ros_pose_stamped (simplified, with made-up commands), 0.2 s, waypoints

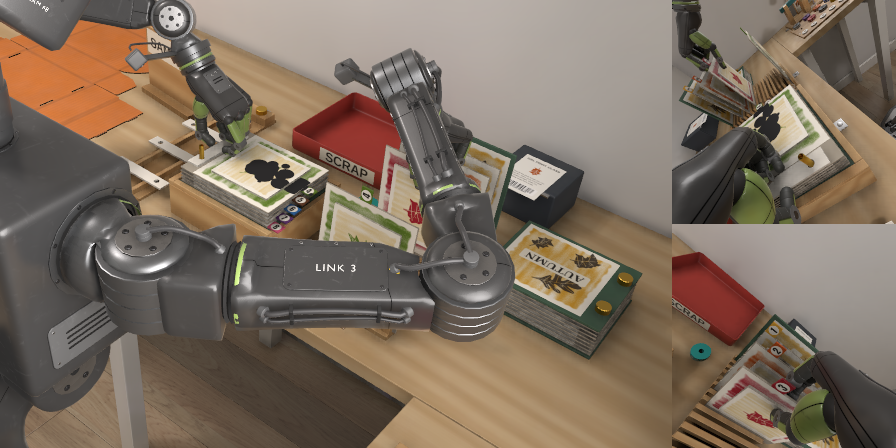R 517 -274 955, -1 -5 -100, 100 -5 0, 2, tips 15 37 124, 24 53 126, 6 54 125, -10 43 56, -22 42 51. L 466 76 869, 1 -1 -100, 0 100 -1, 9, tips 17 -29 106, 18 -63 108, 6 -43 74, -10 -40 66, -21 -39 60. Base. Camera -381 -715 1632, 66 43 -62, 59 -80 7
right_pose: {position: {x: 0.5166, y: -0.2739, z: 0.9552}, orientation: {x: 0.725, y: 0.688, z: -0.020, w: 0.016}}
right_gripper: {position: 0.0021}
right_thumb: {thumb_x: 0.0154, thumb_y: 0.0366, thumb_z: 0.1239}
right_index: {index_x: 0.0239, index_y: 0.0533, index_z: 0.1261}
right_middle: {middle_x: 0.0063, middle_y: 0.0540, middle_z: 0.1250}
right_ring: {ring_x: -0.0104, ring_y: 0.0431, ring_z: 0.0558}
right_little: {little_x: -0.0219, little_y: 0.0416, little_z: 0.0512}
left_pose: {position: {x: 0.4658, y: 0.0765, z: 0.8686}, orientation: {x: 0.000, y: 1.000, z: -0.004, w: 0.004}}
left_gripper: {position: 0.0089}
left_thumb: {thumb_x: 0.0175, thumb_y: -0.0291, thumb_z: 0.1063}
left_index: {index_x: 0.0178, index_y: -0.0627, index_z: 0.1076}
left_middle: {middle_x: 0.0065, middle_y: -0.0433, middle_z: 0.0740}
left_ring: {ring_x: -0.0097, ring_y: -0.0400, ring_z: 0.0660}
left_little: {little_x: -0.0214, little_y: -0.0394, little_z: 0.0599}
base: {forward: 0.0000, left: 0.0000, turn_left: 0.000}

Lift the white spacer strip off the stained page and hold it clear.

right_pose: {position: {x: 0.5176, y: -0.2750, z: 0.9478}, orientation: {x: 0.725, y: 0.688, z: -0.022, w: 0.008}}
right_gripper: {position: 0.0000}
right_thumb: {thumb_x: 0.0175, thumb_y: 0.0477, thumb_z: 0.1210}
right_index: {index_x: 0.0224, index_y: 0.0469, index_z: 0.1238}
right_middle: {middle_x: 0.0060, middle_y: 0.0498, middle_z: 0.1229}
right_ring: {ring_x: -0.0106, ring_y: 0.0434, ring_z: 0.0555}
right_little: {little_x: -0.0212, little_y: 0.0408, little_z: 0.0516}
left_pose: {position: {x: 0.4656, y: 0.0767, z: 0.8686}, orientation: {x: 0.000, y: 1.000, z: -0.004, w: 0.004}}
left_gripper: {position: 0.0047}
left_thumb: {thumb_x: 0.0175, thumb_y: -0.0310, thumb_z: 0.1063}
left_index: {index_x: 0.0182, index_y: -0.0589, index_z: 0.1075}
left_middle: {middle_x: 0.0065, middle_y: -0.0433, middle_z: 0.0741}
left_ring: {ring_x: -0.0098, ring_y: -0.0399, ring_z: 0.0656}
left_little: {little_x: -0.0212, little_y: -0.0394, little_z: 0.0600}
base: {forward: 0.0001, left: 0.0000, turn_left: 0.000}
